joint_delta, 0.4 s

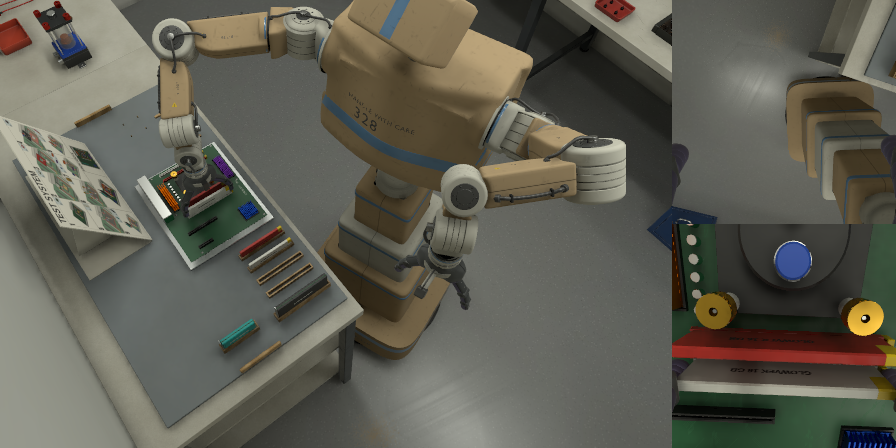R joints 94 57 -122 100 -60 -3 -28, 351 -407 61, 1 0 -100, -94 35 -1, 126, tips 0 -71 146, 0 72 145. L joints 143 27 -124 104 -73 42 -111, 369 256 360, 0 0 -100, 0 -100 0, 126, tips 0 75 146, 0 -74 147. Torso joints 554. Base. Camera 811 318 1388, -39 -26 -88, -54 84 0

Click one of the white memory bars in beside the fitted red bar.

R496499499503501495503486t500552503i500418487 L502500501500499501500500 B500500500
